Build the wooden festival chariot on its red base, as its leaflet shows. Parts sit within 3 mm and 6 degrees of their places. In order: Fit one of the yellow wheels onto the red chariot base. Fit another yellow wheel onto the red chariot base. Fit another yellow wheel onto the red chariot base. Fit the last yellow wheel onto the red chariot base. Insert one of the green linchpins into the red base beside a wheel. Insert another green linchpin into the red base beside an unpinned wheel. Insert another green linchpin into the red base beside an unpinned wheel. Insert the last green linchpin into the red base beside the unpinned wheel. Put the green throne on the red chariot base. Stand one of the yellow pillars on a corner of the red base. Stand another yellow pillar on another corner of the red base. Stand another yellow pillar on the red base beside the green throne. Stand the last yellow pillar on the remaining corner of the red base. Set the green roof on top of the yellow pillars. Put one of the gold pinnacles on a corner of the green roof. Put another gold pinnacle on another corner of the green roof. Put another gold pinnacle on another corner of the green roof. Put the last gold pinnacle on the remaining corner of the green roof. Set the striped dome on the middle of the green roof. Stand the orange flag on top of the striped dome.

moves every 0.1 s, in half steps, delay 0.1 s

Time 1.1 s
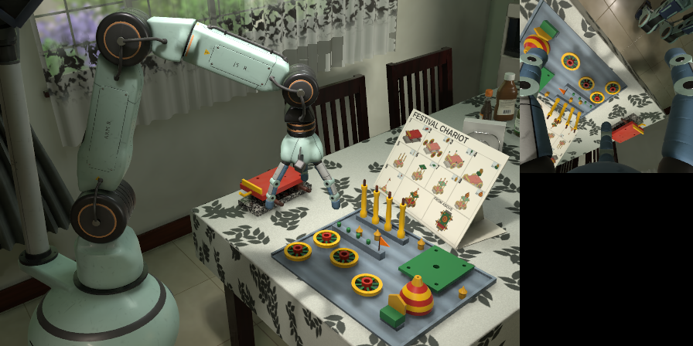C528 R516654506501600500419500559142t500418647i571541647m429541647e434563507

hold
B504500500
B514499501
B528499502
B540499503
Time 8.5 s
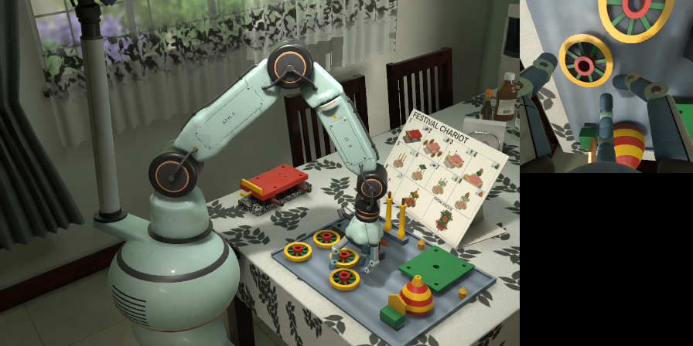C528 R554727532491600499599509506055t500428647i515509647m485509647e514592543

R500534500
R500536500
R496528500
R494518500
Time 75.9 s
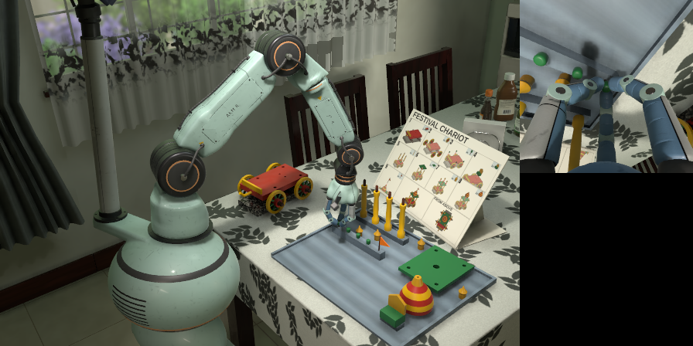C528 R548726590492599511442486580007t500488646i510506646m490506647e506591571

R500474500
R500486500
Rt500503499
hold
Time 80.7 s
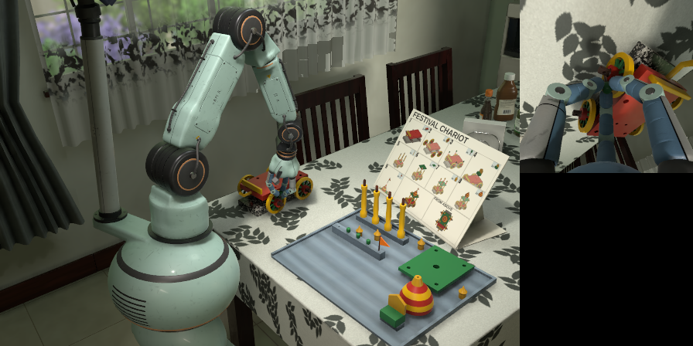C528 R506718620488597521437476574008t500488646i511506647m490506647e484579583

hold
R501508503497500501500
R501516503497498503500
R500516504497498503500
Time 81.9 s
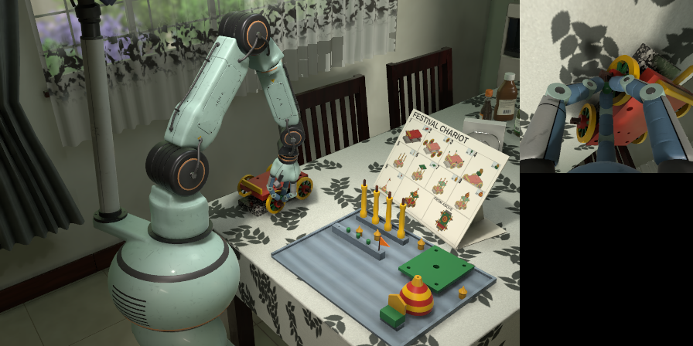C528 R506723622486597519437477574008t500488646i511506646m490506646e487583587

R500508500
R498510499
R497510501
hold
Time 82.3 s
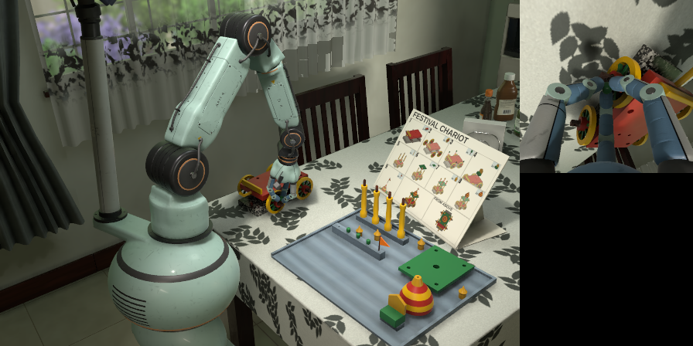C528 R506724621486597519437477574008t500488646i511506646m490506646e488585587

hold
hold
Rt500501500i497499499m503500499
R500502500t500501500i499500500m501500500
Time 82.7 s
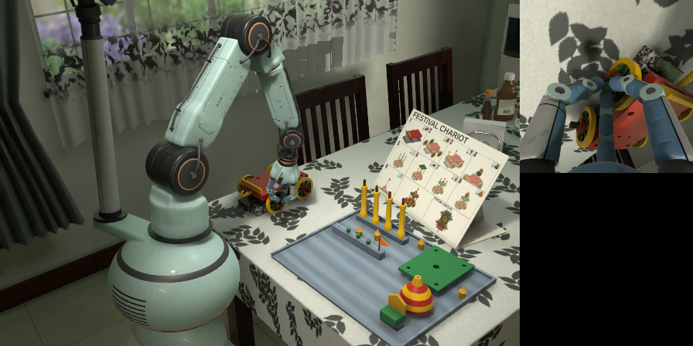C528 R505725622486597519437477574008t500488646i511506646m490506646e488585588

Rt500498500i502501500m498501500
Rt500498500
R500500500
hold
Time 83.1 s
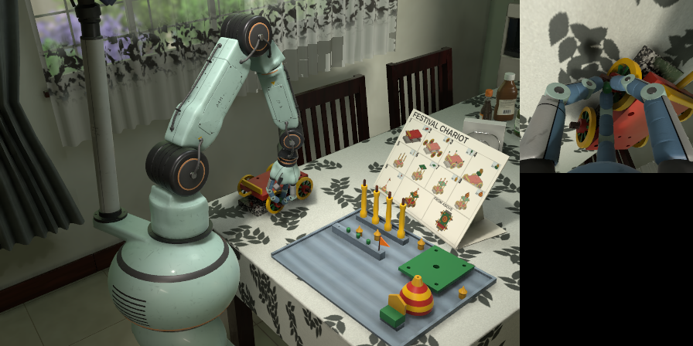C528 R505725622486597519437477574012t500486646i513507647m488506647e488585588

Rt500499500m498501500
Ri501501500
Rt500499500
hold
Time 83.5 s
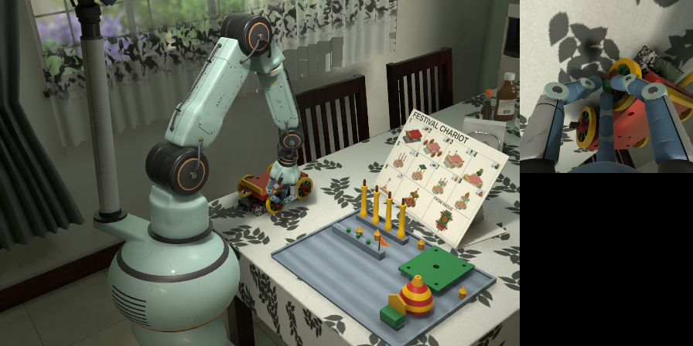C528 R505725622486597519437477574014t500485646i513507646m487507646e488585588

hold
hold
hold
R503488497
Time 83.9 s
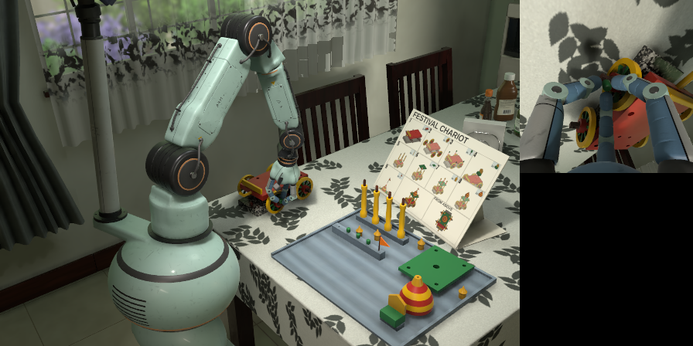C528 R506725622486597519437477574015t500485646i514508646m486508647e488585588

R504474495
R505464493
R506460492
R510472491
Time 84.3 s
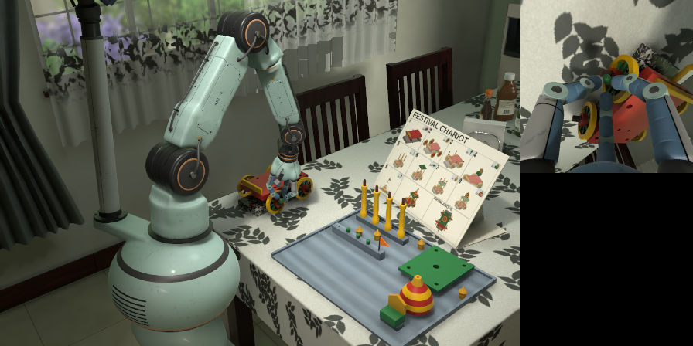C528 R506719620486597519437476574015t500485646i514508646m486508647e485580583

R516488487
R532498475498502499500
R552500459496502498500
R575500440496504498500
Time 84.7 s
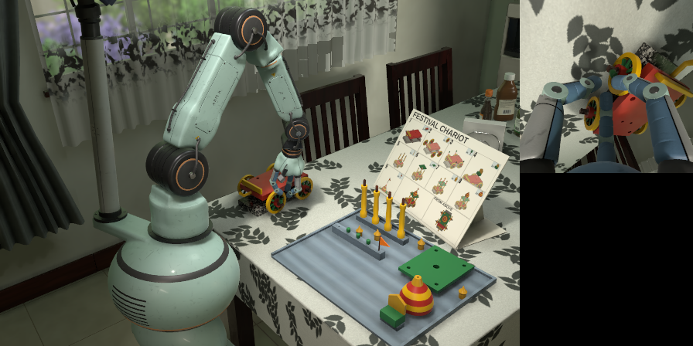C528 R512716616487597518438477575015t500485646i514508646m486508647e487580580

R589500427495504496500
R599500420493504495500
R601502419493504497500
R601502419493504497500
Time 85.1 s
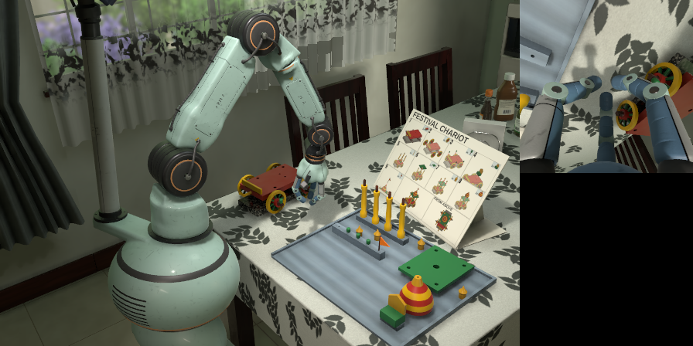C528 R532716600489598515440481577015t500485646i514508646m486508647e496583572

R598502422495502496500
R578508437495502496500
R559514451
R532522475497502497500
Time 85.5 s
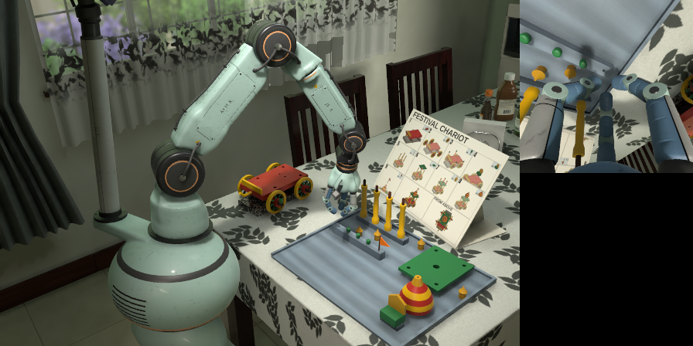C528 R551717584491599512441485579015t500485646i514508646m486508647e505588566

R513526490
R503516499
hold
hold
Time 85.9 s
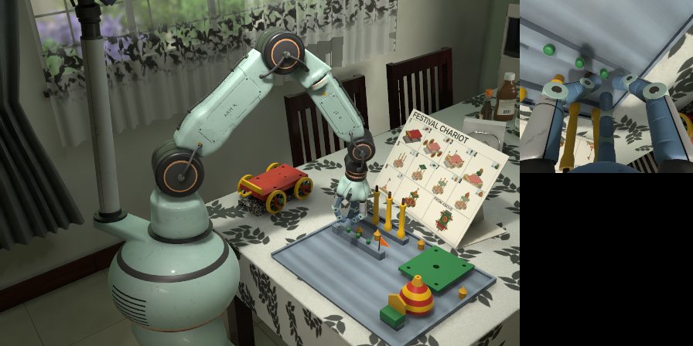C528 R554721582492599511441486580015t500485646i514508646m486508647e508590566

R500500500
R500502500t500497500i502501500m498501500
R500508500
R500516500t500498500
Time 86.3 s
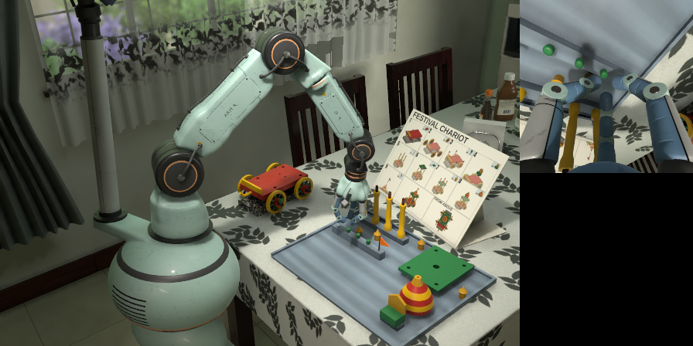C528 R554722582492599511441486580018t500483646i515509646m485508647e508591566

R500528500m499501500
R500536500
R500532500
R500522500
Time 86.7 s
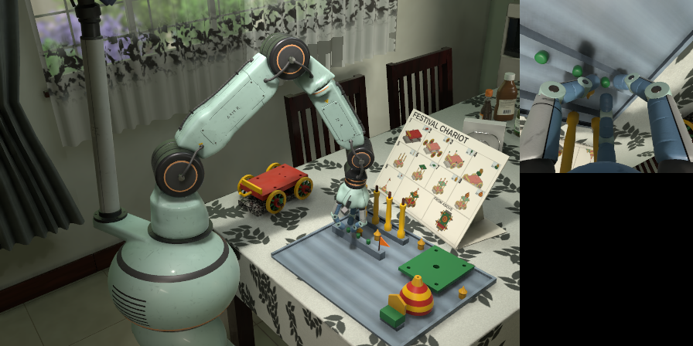C528 R554729582492599511441486580020t500482646i516509647m484509647e511595567

R498512499
hold
hold
R500500500499500502500t500504500i496498500m504498500
hold
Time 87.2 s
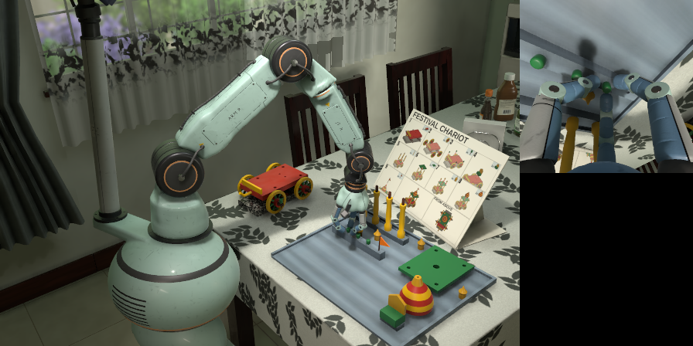C528 R554730582492599511441486580020t500483646i516509647m484509647e512596567

Ri496497500m504498500
Rt500504500i496497500m504497500
Rt500504501i496497500m504497500
Ri495498500m505497500
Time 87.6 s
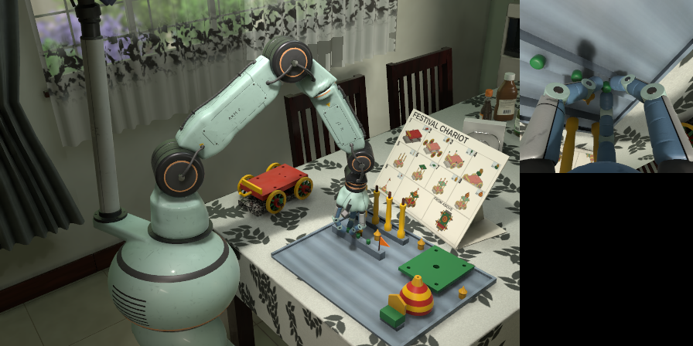C528 R554730582492599511441486580010t500487646i511506647m489507647e512596567

Rt500501499i497498498m504498498
Rt500504497i493496495m508496495
R500498500
R500490500t500505497m507496496
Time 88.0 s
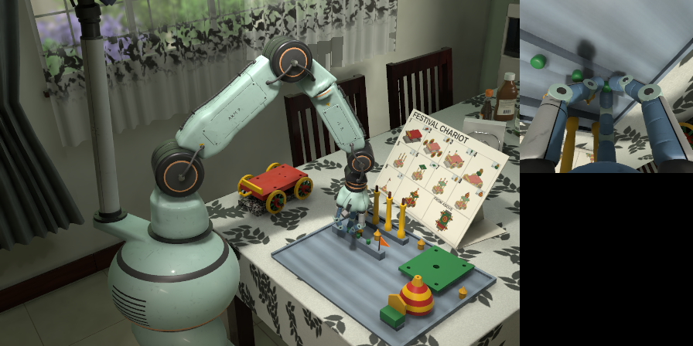C528 R554730582492599511441486580008t500488647i510505647m490506647e512596567

R500478500
R500466500
R500466500
R500474500
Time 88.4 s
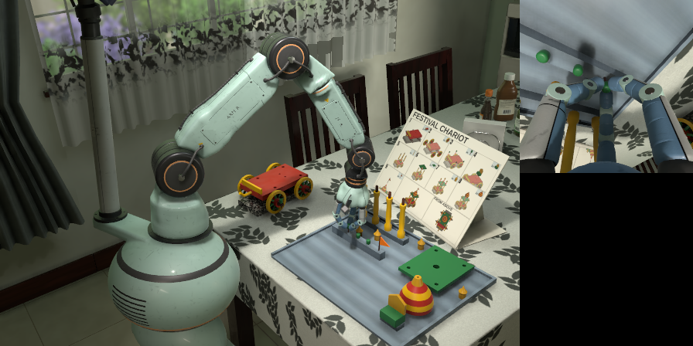C528 R554724582492599511441486580007t500488646i510505646m490506647e509592566

R500486500
hold
hold
R500500500
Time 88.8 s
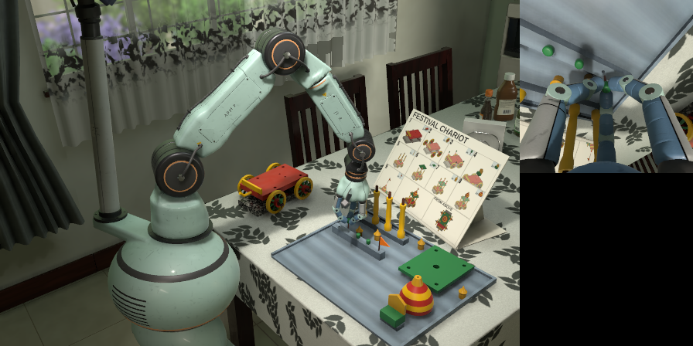C528 R554722582492599511441486580007t500488646i510505646m490506647e508591566

hold
R498498506
R493494517
R485490535
R476484557502498501500
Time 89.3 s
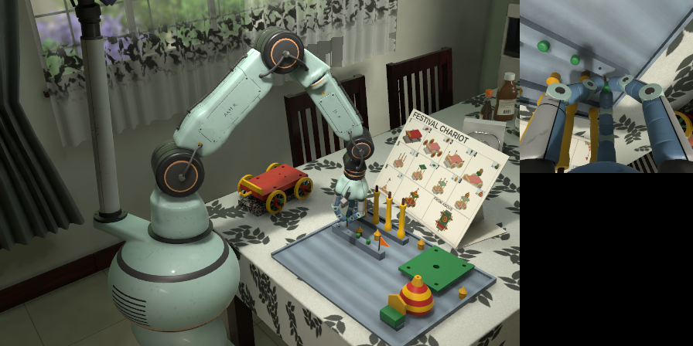C528 R552720586492599511441486580007t500488646i510505646m490506647e506590568

R469478574504496502500
R468478582
R471484570502498501500
R478488553
